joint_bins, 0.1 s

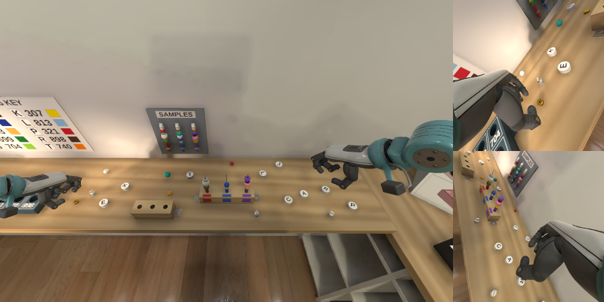R joints 52 76 -50 126 72 -56 14, 427 -276 152, 1 0 -100, 82 57 1, 15, tips 17 26 106, 17 68 108, 6 44 74. L joints 34 82 -54 82 112 -32 -40, 441 520 25, 0 0 -100, -94 35 0, 15, tips 17 -25 106, 17 -68 108, 6 -43 74. Torso joints 350. Base. Head 0 45. Camera 135 0 548, 71 0 -71, 0 -100 0

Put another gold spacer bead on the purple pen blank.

128 128 128 128 128 128 128 39 128 128 128 128 128 128 128 128 128 128 128 128 128 128 128 128 40 128 128 128 128 128 128 128 128 128 128 128 128 128 128 128
